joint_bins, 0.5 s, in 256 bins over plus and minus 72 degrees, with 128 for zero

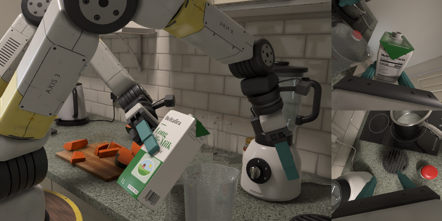R joints 78 25 60 99 -49 46 -120, 571 -515 156, 34 -24 -91, -83 -53 -17, 70. L joints -25 33 18 115 79 54 89, 324 -355 195, -43 -85 -29, -71 13 69, 59. Camera -112 -790 415, 70 69 -20, 70 -71 1

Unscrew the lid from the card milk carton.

128 128 128 128 128 128 128 163 126 139 130 121 128 133 141 123
